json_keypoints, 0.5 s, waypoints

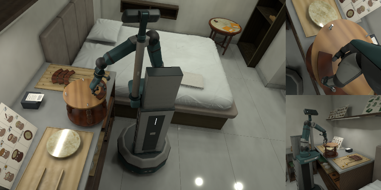R -68 425 1036, 10 -38 -92, -24 89 -39, 32, tips 15 14 124, 15 79 125, 6 43 74. Base. Camera -1088 397 2048, 68 -19 -71, -16 -98 11
{"arm": {"points": [-79.9, 469.9, 1146.2, -61.7, 401.3, 1046.0, -74.0, 447.9, 1025.5], "thumb": [14.8, 14.1, 124.3], "index": [15.4, 79.5, 125.1], "middle": [6.0, 43.4, 73.9]}, "base": [0.0, 0.0, 0.000]}

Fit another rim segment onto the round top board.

{"arm": {"points": [-71.0, 448.6, 1146.7, -53.4, 379.6, 1046.6, -65.4, 426.6, 1026.0], "thumb": [15.0, 13.4, 124.3], "index": [15.4, 79.6, 125.1], "middle": [5.8, 43.7, 73.5]}}
